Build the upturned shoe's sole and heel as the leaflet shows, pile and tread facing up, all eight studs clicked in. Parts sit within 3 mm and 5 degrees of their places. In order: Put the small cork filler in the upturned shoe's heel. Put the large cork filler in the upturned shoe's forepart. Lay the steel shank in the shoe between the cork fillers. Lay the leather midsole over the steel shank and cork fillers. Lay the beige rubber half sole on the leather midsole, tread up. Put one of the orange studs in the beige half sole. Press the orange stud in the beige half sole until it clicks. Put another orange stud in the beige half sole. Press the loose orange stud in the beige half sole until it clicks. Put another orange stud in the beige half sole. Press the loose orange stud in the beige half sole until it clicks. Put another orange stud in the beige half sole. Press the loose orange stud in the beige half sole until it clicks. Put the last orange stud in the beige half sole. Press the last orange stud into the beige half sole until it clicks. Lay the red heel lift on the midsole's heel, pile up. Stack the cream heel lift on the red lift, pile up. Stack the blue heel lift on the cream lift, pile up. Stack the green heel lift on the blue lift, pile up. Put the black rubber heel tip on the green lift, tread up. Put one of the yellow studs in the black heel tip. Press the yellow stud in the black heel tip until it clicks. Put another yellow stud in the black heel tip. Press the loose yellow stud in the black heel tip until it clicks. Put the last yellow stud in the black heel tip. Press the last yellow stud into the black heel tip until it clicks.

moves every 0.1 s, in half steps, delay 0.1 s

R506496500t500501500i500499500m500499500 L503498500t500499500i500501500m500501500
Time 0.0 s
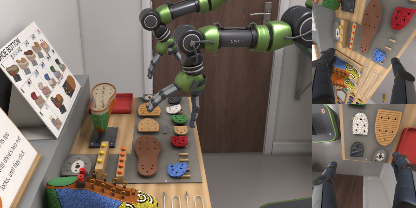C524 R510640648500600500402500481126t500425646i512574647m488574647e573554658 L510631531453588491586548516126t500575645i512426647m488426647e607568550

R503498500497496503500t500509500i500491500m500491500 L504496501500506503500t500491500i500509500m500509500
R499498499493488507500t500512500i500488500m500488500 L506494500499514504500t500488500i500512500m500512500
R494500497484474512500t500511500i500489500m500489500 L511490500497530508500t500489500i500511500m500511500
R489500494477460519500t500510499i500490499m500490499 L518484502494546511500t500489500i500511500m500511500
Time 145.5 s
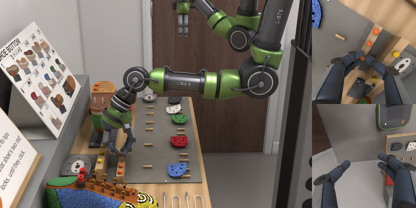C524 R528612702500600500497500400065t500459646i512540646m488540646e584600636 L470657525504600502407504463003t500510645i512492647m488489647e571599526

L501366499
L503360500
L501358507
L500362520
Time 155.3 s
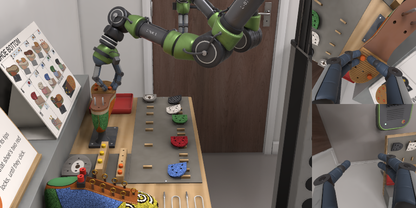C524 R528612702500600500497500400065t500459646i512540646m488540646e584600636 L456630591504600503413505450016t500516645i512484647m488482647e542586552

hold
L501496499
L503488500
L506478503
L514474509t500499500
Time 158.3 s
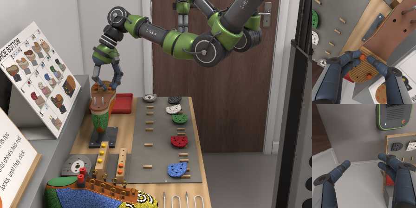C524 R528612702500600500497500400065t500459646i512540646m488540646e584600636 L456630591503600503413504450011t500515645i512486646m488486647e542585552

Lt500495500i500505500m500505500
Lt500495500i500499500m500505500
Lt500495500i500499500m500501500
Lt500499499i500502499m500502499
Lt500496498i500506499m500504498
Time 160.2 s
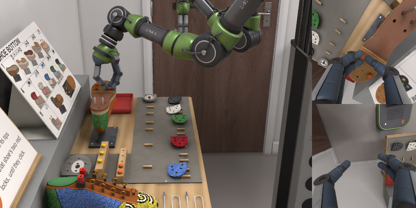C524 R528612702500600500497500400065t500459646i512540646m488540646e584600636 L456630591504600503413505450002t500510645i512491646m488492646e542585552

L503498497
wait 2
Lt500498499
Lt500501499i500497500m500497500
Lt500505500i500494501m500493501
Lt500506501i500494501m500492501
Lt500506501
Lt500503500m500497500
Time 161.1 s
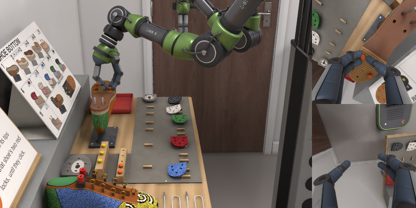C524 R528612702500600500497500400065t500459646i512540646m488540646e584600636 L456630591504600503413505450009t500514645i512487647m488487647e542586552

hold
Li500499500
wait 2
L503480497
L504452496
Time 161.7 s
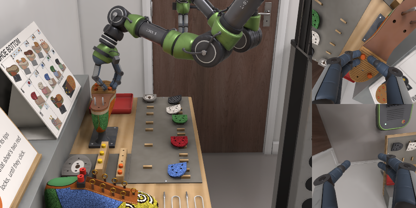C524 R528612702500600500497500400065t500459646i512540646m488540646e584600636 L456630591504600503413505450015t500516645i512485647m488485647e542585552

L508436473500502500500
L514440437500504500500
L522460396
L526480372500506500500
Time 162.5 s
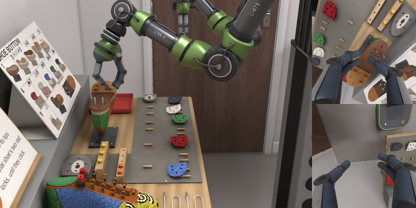C524 R528612702500600500497500400065t500459646i512540646m488540646e584600636 L462620565504600503411505454015t500516645i512485647m488485647e549592541

L529502358499506501500
L529502358497506500500
L529506358499506499500
L529514360500508500500
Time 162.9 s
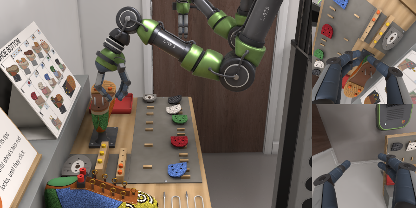C524 R528612702500600500497500400065t500459646i512540646m488540646e584600636 L466620542503600502410504457015t500516645i512485647m488485647e557596532

L526540375
L520574400500506500500
L513604429499506501500
L508626453
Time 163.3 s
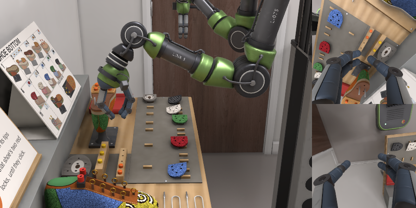C524 R528612702500600500497500400065t500459646i512540646m488540646e584600636 L470628523504600503408505460015t500516645i512485647m488485647e565598526

L505634470499504501500
L502636479
L502624487500502500500
L502600493
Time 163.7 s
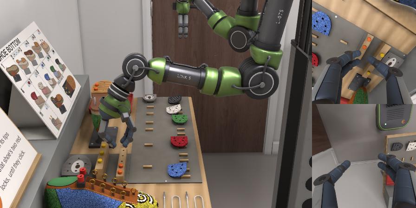C524 R528612702500600500497500400065t500459646i512540646m488540646e584600636 L470649518504600502408505462015t500516645i512484647m488484647e570599525

L503568497
hold
L503516500
hold
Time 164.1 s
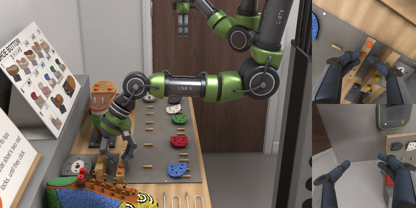C524 R528612702500600500497500400065t500459646i512540646m488540646e584600636 L470660517504600502407505463015t500516645i512484647m488484647e570599525

hold
hold
L501498499
hold
hold
L500498500
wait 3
L501508501
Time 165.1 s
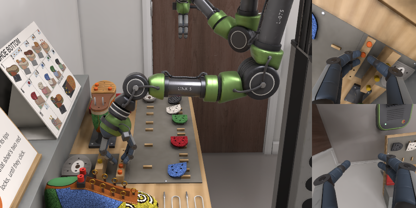C524 R528612702500600500497500400065t500459646i512540646m488540646e584600636 L470660517504600502407505463015t500516645i512484647m488484647e570599525

L501516501
L503522500
L501522499
L501516499
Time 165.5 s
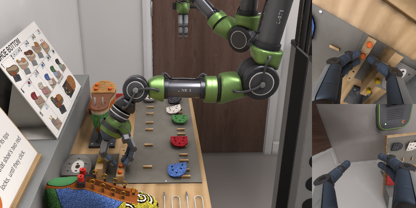C524 R528612702500600500497500400065t500459646i512540646m488540646e584600636 L470663518504600502407505463015t500516645i512484647m488484647e570599525

hold
hold
hold
hold
Lt500496500i500505500m500504500
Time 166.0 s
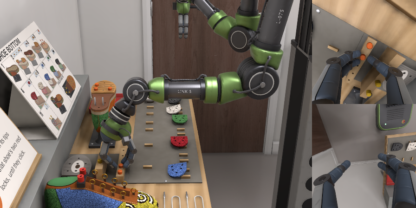C524 R528612702500600500497500400065t500459646i512540646m488540646e584600636 L470664517504600502407505463015t500516645i512484647m488484646e570599525

hold
Lt500496500i500506500
Lt500495500i500501499m500505500
Lm500505500
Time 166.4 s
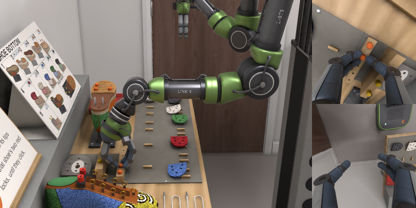C524 R528612702500600500497500400065t500459646i512540646m488540646e583600636 L470664518504600502407505463009t500513645i512487648m488486647e570599525

Lt500495500i500500499m500505500
Lt500501500m500505500
Lm500506500
L503506500499500501500
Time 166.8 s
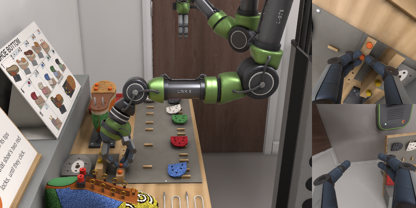C524 R528612702500600500497500400065t500459646i512540646m488540646e583600636 L470664518504600502407505463006t500511646i512486647m488488647e570599525

Lm500506500
L501506499m500507499
Lt500499500m500502499
Lt500496498i500503499m500504498
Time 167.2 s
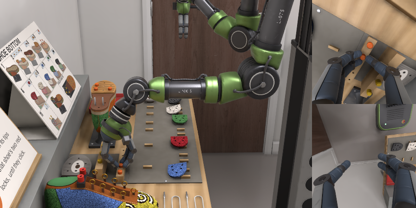C524 R528612702500600500497500400065t500459646i512540646m488540646e583600636 L470664518504600502407504463007t500512646i512487647m488490648e570599525

Lm500504498
L501504499
L503498497i500503499
L503492497
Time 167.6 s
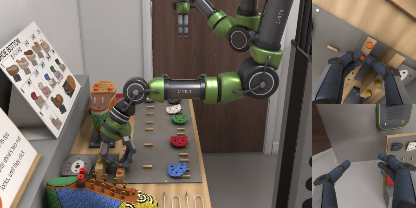C524 R528612702500600500497500400065t500459646i512540646m488540646e583600636 L470664518504600502407504463004t500510645i512488646m488490646e570599525

L501484499
L501480499i500502499
L503484500m500503499
Lt500498500
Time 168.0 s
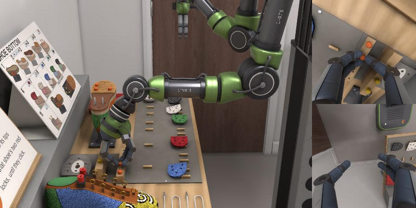C524 R528612702500600500497500400065t500459646i512540646m488540646e583600636 L470662517504600502407504463004t500511645i512488646m488491646e570599525

hold
hold
hold
L501474499
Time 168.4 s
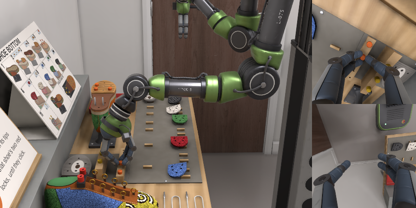C524 R528612702500600500497500400065t500459646i512540646m488540646e584600636 L470661517504600502407504463004t500511645i512489646m488491646e571599525

L501444499
L501404499
L503378500
L503360500
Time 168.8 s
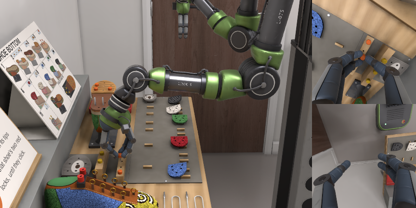C524 R528612702500600500497500400065t500459646i512540646m488540646e584600636 L470652517503600502407504463004t500511645i512489646m488491646e571599525

L503352503
L500352511t500496499m500502500
L498360530
L492386564500498497500t500496498
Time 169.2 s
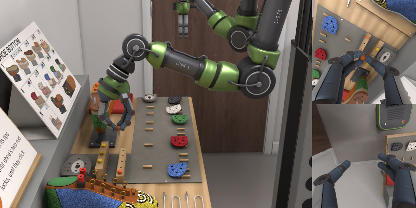C524 R528612702500600500497500400065t500459646i512540646m488540646e584600636 L470629518503600502407503463004t500511645i512488646m488491647e568599525

L487416599500496497500i500502500m500504499
L482452626501494499500
L481476641500494500500
L479492645500492500500
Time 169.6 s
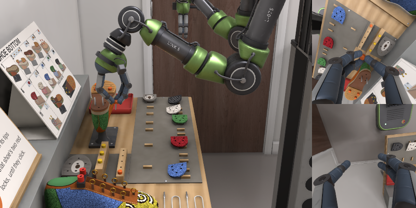C524 R528612702500600500497500400065t500459646i512540646m488540646e584600636 L467616533504600502408504461003t500510645i512488646m488491647e559597528

L479498648500492500500
L479500648
L479500648503494500500t500498500
L480500647503494500500
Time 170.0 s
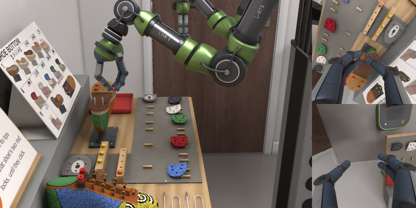C524 R528612702500600500497500400065t500459646i512540646m488540646e584600636 L463616557504600501410504457003t500510645i512488646m488491647e553594536

L479500645501492501500
L479500645500492500500
L479502645500492500500
L481510641
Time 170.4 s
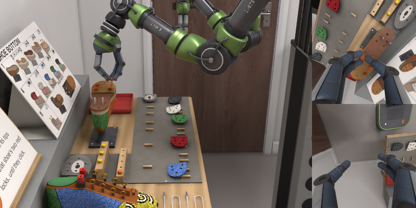C524 R528612702500600500497500400065t500459646i512540646m488540646e584600636 L459616581504600502412504453003t500510646i512489646m488491647e545589546

L484520627501494501500
L490536590
L495546549
L500538517
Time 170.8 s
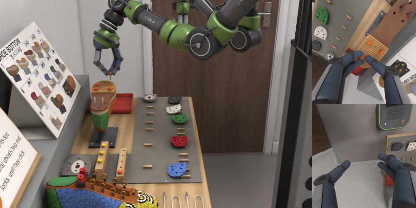C524 R528612703500600500497500400065t500459646i512540646m488540646e584600636 L456620600504600501413504451003t500510646i512489646m488491647e539582558

hold
L501508499
hold
hold
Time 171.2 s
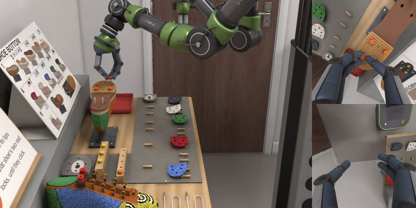C524 R528612702500600500497500400065t500459646i512540646m488540646e584600636 L456624601504600502413504451003t500510646i512489646m488491647e539581558

hold
L501500499507500499500
L500500497511500497500
L500500497511500497500
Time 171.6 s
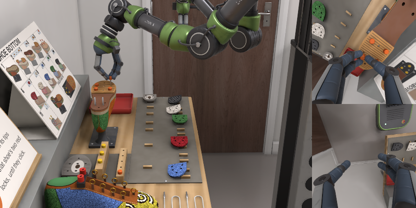C524 R528612702500600500497500400065t500459646i512540646m488540646e584600636 L456624602504600504413505451003t500510646i512489646m488491647e539581558

L500500497
L503502497
L503504497
L503506497
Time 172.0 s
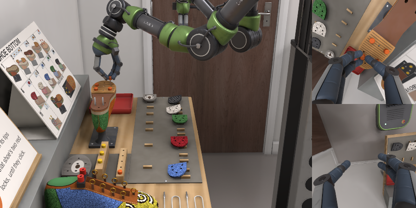C524 R528612702500600500497500400065t500459646i512540646m488540646e584600636 L456625601505600508413508451003t500510646i512489646m488491647e538582557

L501508499
L501510499
L501510499
hold
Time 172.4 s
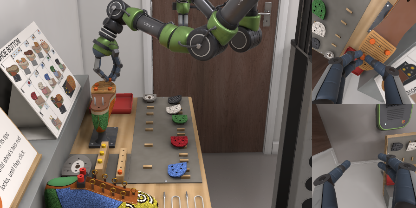C524 R528612702500600500497500400065t500459646i512540646m488540646e584600636 L456626602505600507413508451003t500510646i512489646m488491647e539582557

L503502497
hold
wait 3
L501500499497500500500
L501504499496500501500
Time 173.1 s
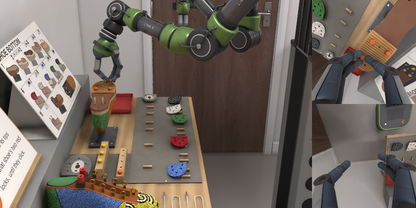C524 R528612702500600500497500400065t500459646i512540646m488540646e584600636 L456627601505600507413508451003t500510646i512489646m488491647e539582557

L501506499493500501500
L503508497491498503500
L503512497
L503516497
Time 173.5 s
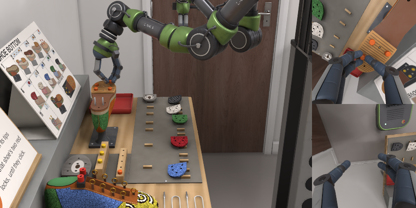C524 R528612702500600500497500400065t500459646i512540646m488540646e584600636 L455628601504600504413506451003t500510646i512489646m488491647e538582558

hold
L503508497
hold
hold
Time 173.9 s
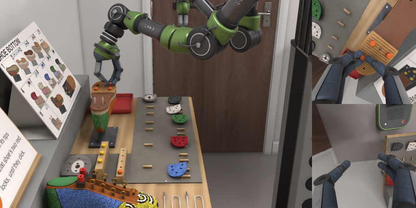C524 R528612702500600500497500400065t500459646i512540646m488540646e584600636 L456630601504600503414505450003t500510646i512489646m488491647e539582558

hold
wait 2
L503500497
hold
hold
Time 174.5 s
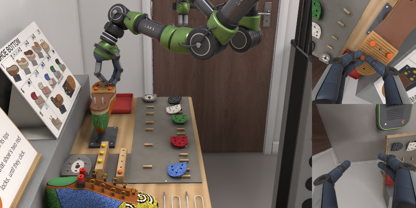C524 R528612702500600500497500400065t500459646i512540646m488540646e584600636 L456630601504600503414505450003t500510646i512489646m488491647e539582558

Lt500498499i500501499m500501499
Lt500499500i500499500m500499500
Lt500502500i500498500m500498500
Lt500503500i500497500m500497500
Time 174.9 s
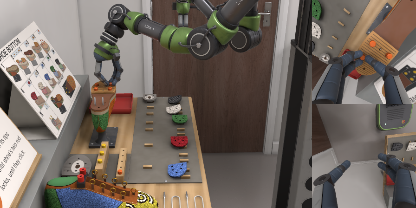C524 R528612702500600500497500400065t500459646i512540646m488540646e584600636 L456630601504600503414505450004t500511646i512488646m488491647e539582558

Lt500505500i500496500m500496500
Lt500506500i500495500m500493500
Li500497500m500495500
Lt500505500i500500501
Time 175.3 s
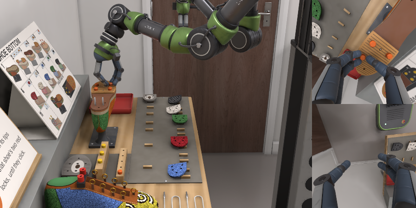C524 R528612702500600500497500400065t500459646i512540646m488540646e584600636 L456630601504600503414505450011t500514645i512485646m488487647e539582558

Li500501500m500500499
L501494499i500501500
L504486499m500501500
L508476503
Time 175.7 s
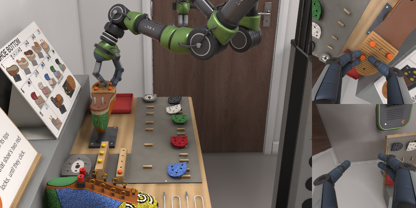C524 R528612702500600500497500400065t500459646i512540646m488540646e584600636 L456630601504600503414505450017t500518645i512484646m488485646e539582558

L517474509t500499500
L528480515t500498500
L531490515
L524502510
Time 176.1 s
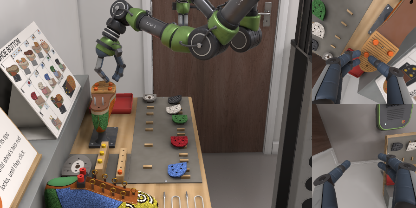C524 R528612702500600500497500400065t500459646i512540646m488540646e584600636 L458627603504600503414504450016t500517645i512484646m488485647e540582558

L513510504
L504514499
L503518497
L503522497
